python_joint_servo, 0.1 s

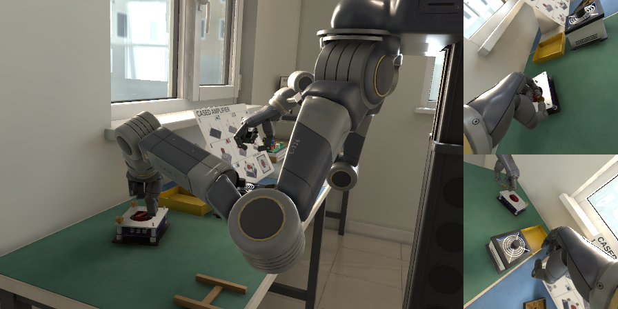R joints 48 22 -55 137 30 -103 0, 370 -125 171, 8 2 -100, 85 52 8, 15, tips 17 26 107, 17 68 108, 6 43 74, -10 40 66, -22 39 60. L joints 67 46 -75 95 75 -73 -45, 474 203 73, 5 -8 -100, -51 85 -10, 3, tips 18 -33 106, 18 -58 108, 6 -45 63, -10 -42 56, -22 -42 51. Torso joints 536. Base. Camera 6 882 386, 38 -90 -21, -92 -40 5
right.servo_j([0.835, 0.385, -0.965, 2.387, 0.527, -1.804, 0.003])
right.gripper.move(0.015)
right.move_thumb(0.017, 0.026, 0.107)
right.move_index(0.017, 0.068, 0.108)
right.move_middle(0.006, 0.043, 0.074)
right.move_ring(-0.010, 0.040, 0.066)
right.move_little(-0.022, 0.039, 0.060)
left.servo_j([1.176, 0.801, -1.301, 1.651, 1.309, -1.278, -0.779])
left.gripper.move(0.003)
left.move_thumb(0.018, -0.033, 0.106)
left.move_index(0.018, -0.058, 0.108)
left.move_middle(0.006, -0.045, 0.063)
left.move_ring(-0.010, -0.042, 0.056)
left.move_little(-0.022, -0.042, 0.051)
torso.move(0.536)
base.move(0.000, 0.000, 0.000)

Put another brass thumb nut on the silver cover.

right.servo_j([0.835, 0.384, -0.966, 2.387, 0.526, -1.803, 0.003])
right.move_ring(-0.010, 0.040, 0.065)
right.move_little(-0.021, 0.039, 0.059)
left.servo_j([1.184, 0.792, -1.303, 1.656, 1.305, -1.271, -0.789])
left.gripper.move(0.000)
left.move_thumb(0.018, -0.039, 0.104)
left.move_index(0.019, -0.052, 0.105)
left.move_ring(-0.010, -0.042, 0.057)
